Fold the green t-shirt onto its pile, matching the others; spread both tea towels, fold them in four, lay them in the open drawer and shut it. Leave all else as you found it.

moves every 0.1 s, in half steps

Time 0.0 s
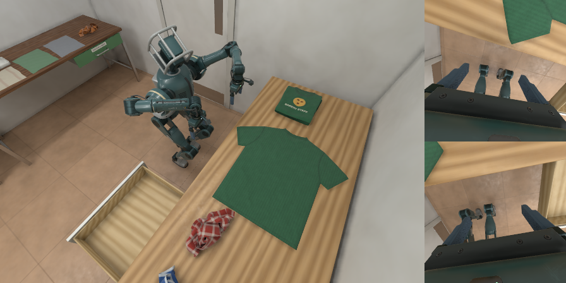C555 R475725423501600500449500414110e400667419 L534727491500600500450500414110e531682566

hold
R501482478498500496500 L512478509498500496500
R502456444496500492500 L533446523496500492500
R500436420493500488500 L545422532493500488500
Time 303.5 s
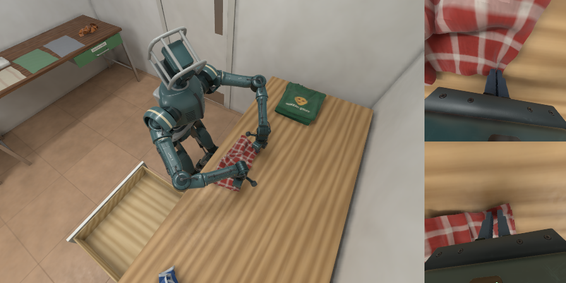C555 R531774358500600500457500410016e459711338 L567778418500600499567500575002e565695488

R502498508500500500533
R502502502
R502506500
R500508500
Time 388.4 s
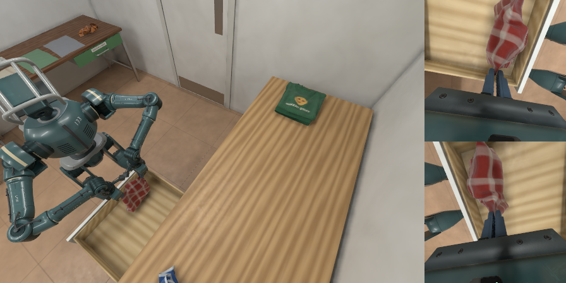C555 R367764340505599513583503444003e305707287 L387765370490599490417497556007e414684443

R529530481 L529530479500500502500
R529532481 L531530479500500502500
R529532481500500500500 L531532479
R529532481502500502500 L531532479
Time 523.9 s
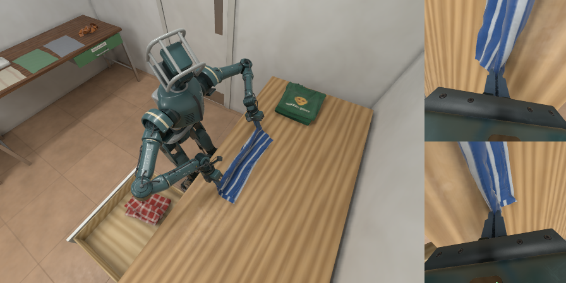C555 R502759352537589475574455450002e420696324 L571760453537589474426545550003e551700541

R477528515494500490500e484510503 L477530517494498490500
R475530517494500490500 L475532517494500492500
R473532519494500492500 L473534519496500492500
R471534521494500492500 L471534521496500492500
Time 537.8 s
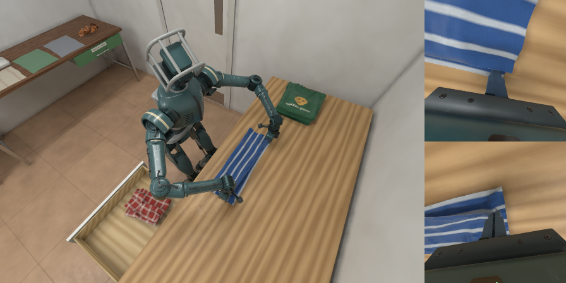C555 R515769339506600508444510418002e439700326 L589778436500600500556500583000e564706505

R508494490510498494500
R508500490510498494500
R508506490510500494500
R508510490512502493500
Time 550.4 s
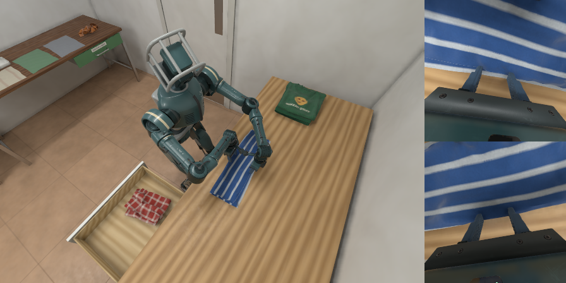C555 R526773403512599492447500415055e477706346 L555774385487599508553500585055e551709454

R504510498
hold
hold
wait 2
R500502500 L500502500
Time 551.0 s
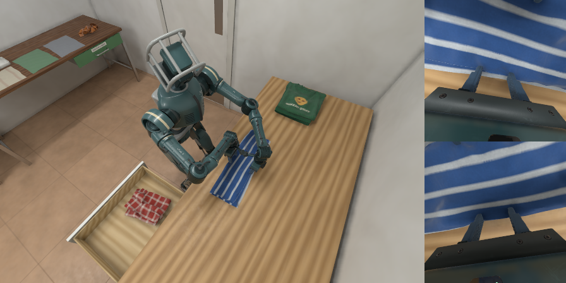C555 R526774403512599492447500415055e477707347 L555776385488599507553500585055e551709454

R500506498 L500506500
R500508498 L498508500
R502508500 L498510500
R502506500 L498510500
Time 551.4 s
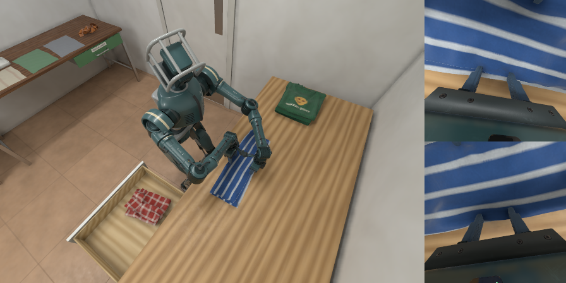C555 R526776403512599492447500415055e477707347 L555777385488599507553500585055e550710454

R502506500 L500510502
R500508498 L500508500
R500508498 L498510500
R502508498
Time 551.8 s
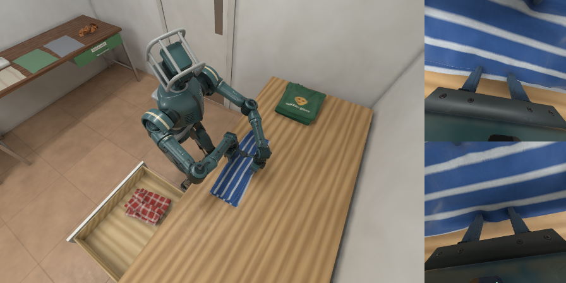C555 R526777403512599492447500415055e477708347 L555778385488599508553500585056e550710454

R502508498
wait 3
R500508500500500500490 L500508502498500502490
R500508500500500500490 L500508502498500502490
hold
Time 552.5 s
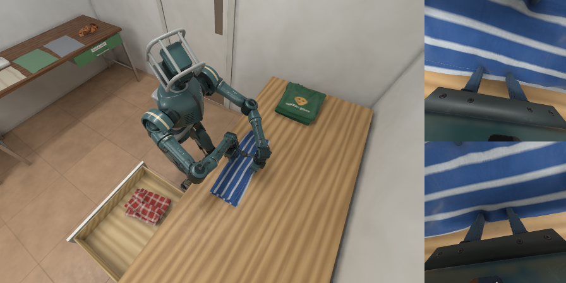C555 R527777403512599492447499415046e477708347 L555778385488599507553500585046e550710454

R500506498
R500506498500500500493 L498508498500500502492
hold
R500508500
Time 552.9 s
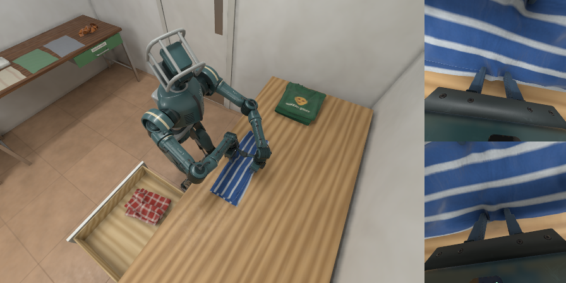C555 R527777403512599492447500415039e477708347 L555778385488599508553500585039e550710454

hold
R500506500502500500490 L498510500500500500492
R500506500502500500490
hold
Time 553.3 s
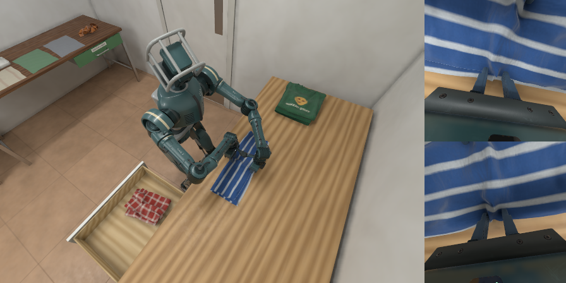C555 R527777403512599493447500415029e477708347 L554778385488599507553500585031e550710454

R500508500 L500508502
R500508500500500500493 L500508502500500502491
hold
hold
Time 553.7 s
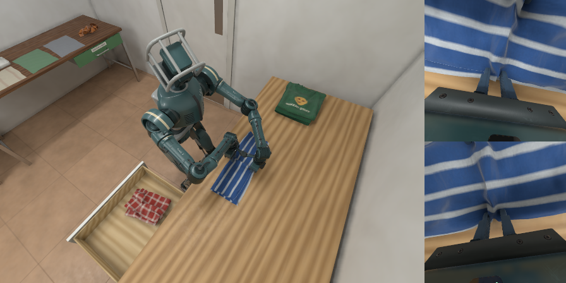C555 R527777402512599492447500415023e477708347 L554778385488599507553500585022e550710454

L500510502
R498508500500500502490 L500510502500498500492
R498508500500500502490
hold
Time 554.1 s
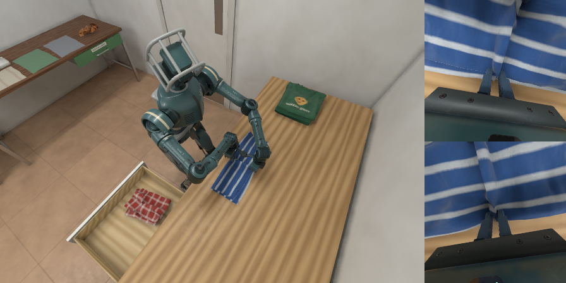C555 R527777403512599492447500415014e477708347 L554778385488599507552500585015e550710454

hold
R500506500500500500495 L502508500500500500492
L502510502500500500492
R500508500
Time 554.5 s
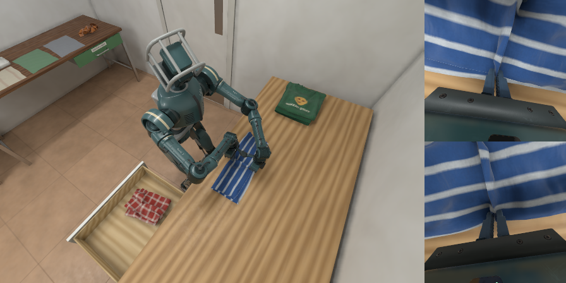C555 R527777403512599492447500415009e477708347 L554778385488599507553501585006e550710454

L502508502502500502503
L502508502502500502495
L500510502
L500510502500500500500
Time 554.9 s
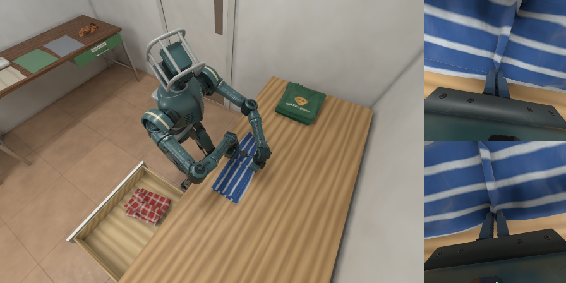C555 R527777403512599492447500415009e477708347 L554778385488599507553501585004e550711454

hold
hold
hold
hold
L502508502
hold
R498506500 L502510502
hold
R500508498
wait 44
R498494500 L502494502
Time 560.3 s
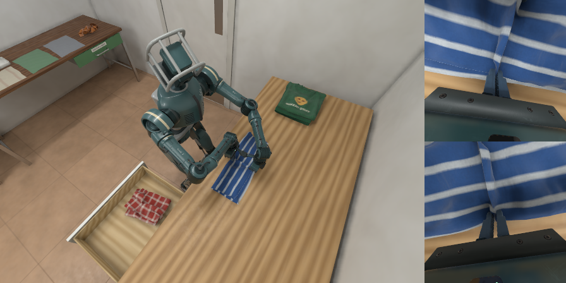C555 R527777403512599492447500415008e477708347 L554778385487599507553501585004e550711454

R496480500 L502480502500500498500
R498468500502500502495 L504468502
R498462500 L502464502
R498458500 L502460502
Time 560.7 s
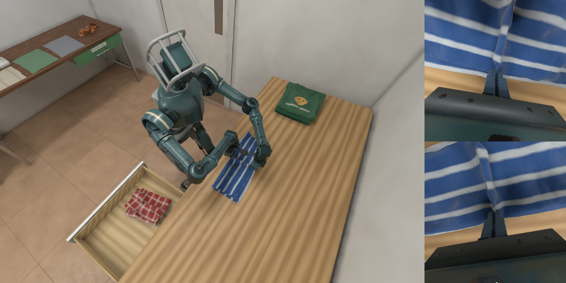C555 R526771403511599493447500415003e477706346 L555772385488599507553500585004e552708455

R498454502 L500454500
R498452502 L500452500
R498454500 L500452500
R498454500 L502454500
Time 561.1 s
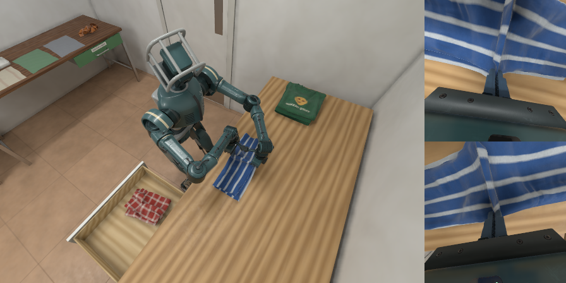C555 R526761403512599493447500415003e477701345 L555763385488599507553500585004e553704456

R498454500e502470496 L500452500
R498452502 L500452500
R498452502 L500452500
R498452500 L502452500e504468494
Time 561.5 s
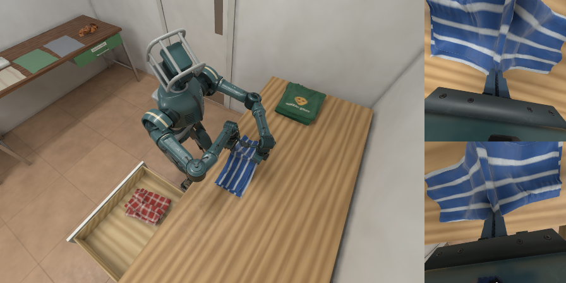C555 R526751403512599493447500415003e477695344 L555753385488599507553500585004e554699456

R498452500 L500452500
R498450500 L500450500
R496450502 L498450500
R496450502 L498448502
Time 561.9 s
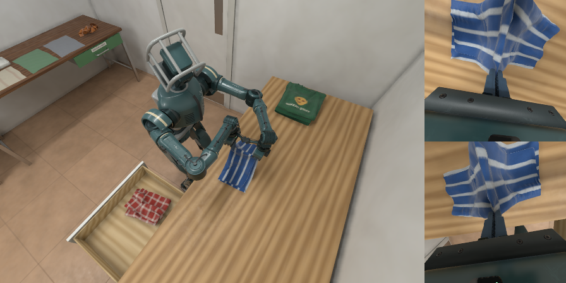C555 R525742403511599493447500415003e478690344 L555744385488599507553500585004e555694456

R496448502 L498446502
R498448502 L500446502
R498448502 L498448500
R498448502 L498448500
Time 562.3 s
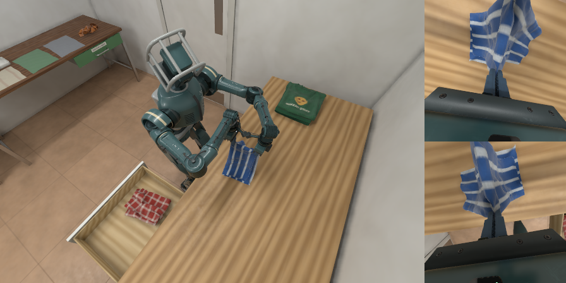C555 R525730403511599493447500415003e478685345 L554731386488599507553500585004e555688456

R496446500 L498446500
R496446502 L498446502e496458494
R496448502498500500500e500464504 L498446502500502500500e494448498
R496450502e496450506 L498448502e494448500
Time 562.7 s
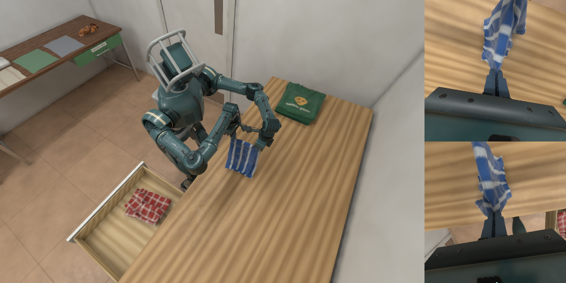C555 R524719404511599493447500415003e478679346 L554720386488599507553500585004e554680455

R498448502e490442506 L498448500500500500500e492452498
R498448502e492452506 L498448500e488458497
R498452500 L498452500e488462497
R498470500 L498470500e492476498
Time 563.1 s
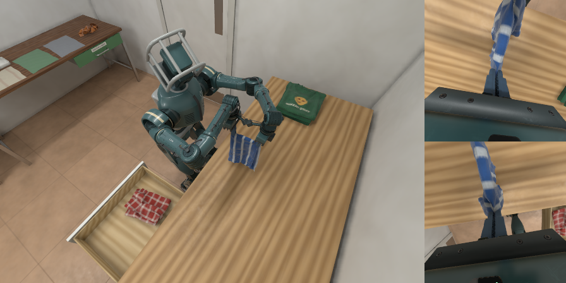C555 R524708404512599493447500415003e476669347 L553709386488599508553500585004e552671455

R498488500 L500488500
hold
hold
hold
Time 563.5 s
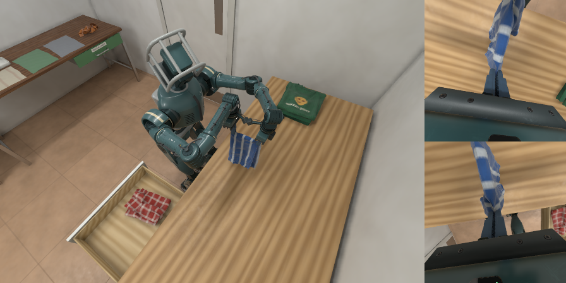C555 R524707404512599493447500415003e476668347 L553708386488599508553500585004e551670455

hold
hold
hold
hold
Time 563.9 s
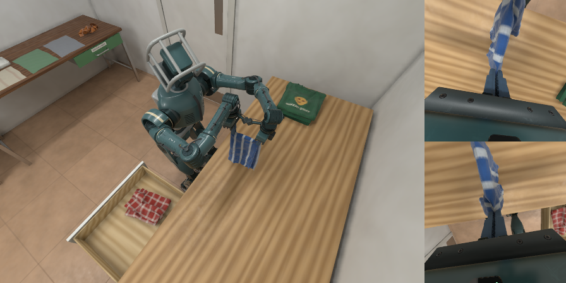C555 R524707404512599493447500415003e476668347 L553708386488599508553500585004e551670455

hold
hold
hold
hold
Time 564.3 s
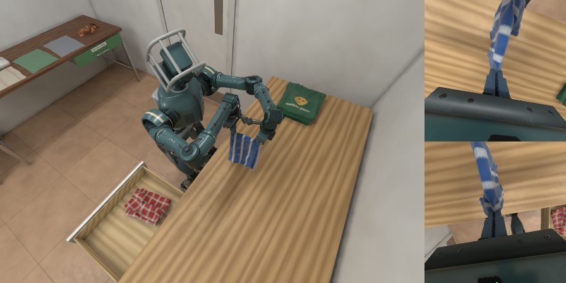C555 R524707404512599493447500415003e476668347 L553708386488599508553500585004e551670455

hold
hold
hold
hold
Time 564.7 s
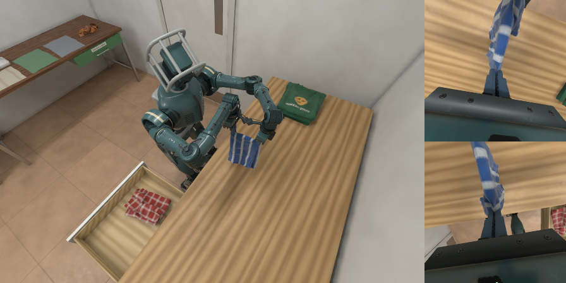C555 R524707404512599493447500415003e476668347 L553708386488599508553500585004e551670455

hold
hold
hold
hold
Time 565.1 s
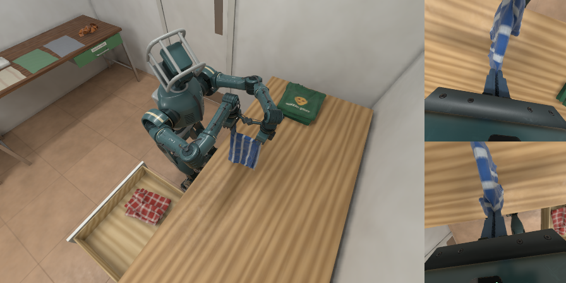C555 R524707404512599493447500415003e476668347 L553708386488599508553500585004e551670455

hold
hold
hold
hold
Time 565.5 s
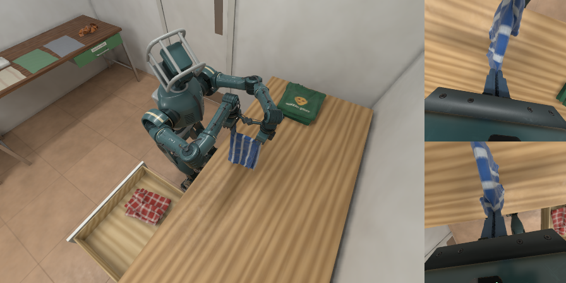C555 R524707404512599493447500415003e476668347 L553708386488599508553500585004e551670455

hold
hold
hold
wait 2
R500498490498486500500e490490494 L508498506498486500500
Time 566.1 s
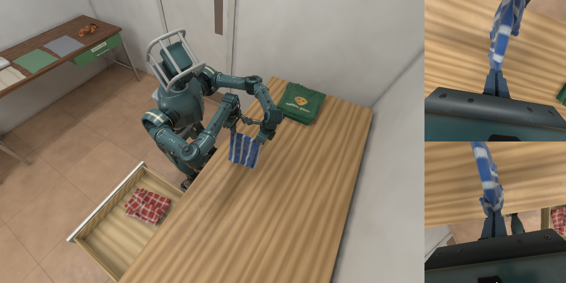C555 R524707404512599493447500415003e476668347 L553708386488599508553500585004e551670455

R499496480498472502500e479480489 L514496509496472502500
R501494476496466502500e477486485 L517494511496464502500
R501496474496464502500 L515494511496464502500
R501496474496464500500 L515496513496464502500
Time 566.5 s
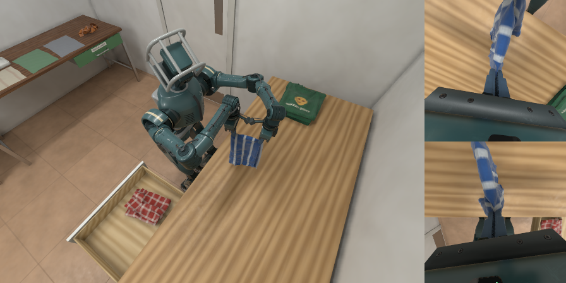C555 R524706399512599493467497406003e473666345 L556707388486599502533502594004e554670460

R503498474496464500500 L515498513496464502500
R503500474496464500500 L511502514496464500500
R505500472496466502500 L511502514496464500500
R505500472496466500500 L511500516496464500500
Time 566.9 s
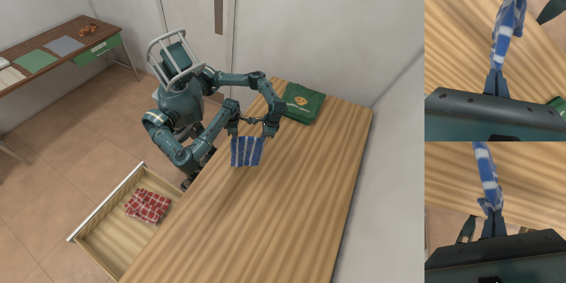C555 R524706394513599494492495400003e470668341 L559707391486599496507506600004e558671466

R509500474494464500500 L509500516496464502500
R509500474494464500500 L505500516496466500500e511494534
R509500474496464500500 L505500514496464500500
R511500473496464498500 L505498514496464500500
